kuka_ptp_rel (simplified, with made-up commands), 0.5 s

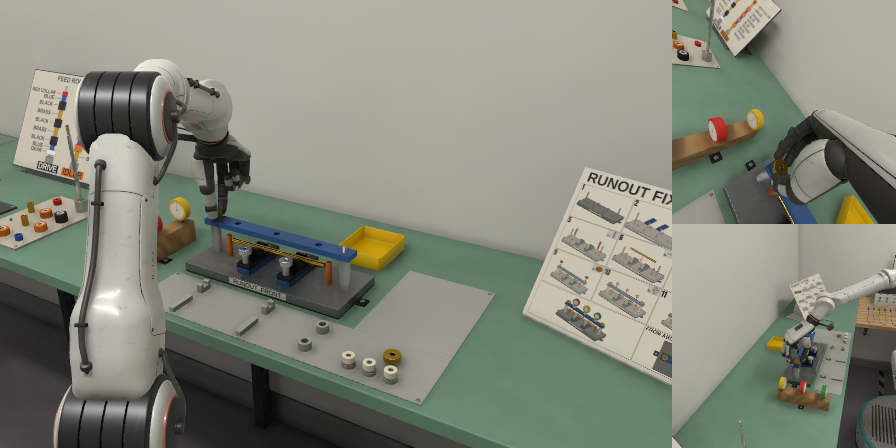R joints -29 21 87 -9 41 -13, 661 359 103, -1 0 -100, 87 50 -1, 22, tips 21 44 176, 34 88 178, 9 87 178, -14 57 92, -30 56 82. Torso joints 373. Base. Camera -307 -487 651, 79 45 -42, 49 -87 0

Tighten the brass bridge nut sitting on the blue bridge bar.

PTP_REL {A1 -2.82, A2 -0.61, A3 1.04, A4 -15.21, A5 0.61, A6 24.18}
GRIP(4.9)
SET_thumb({thumb_x 1.1, thumb_y 7.1, thumb_z -4.4})
SET_index({index_x -0.2, index_y -4.8, index_z -2.3})
SET_middle({middle_x 0.3, middle_y -3.7, middle_z -2.5})
SET_ring({ring_x 0.2, ring_y 1.0, ring_z -6.2})
SET_little({little_x -0.2, little_y 1.4, little_z -4.7})
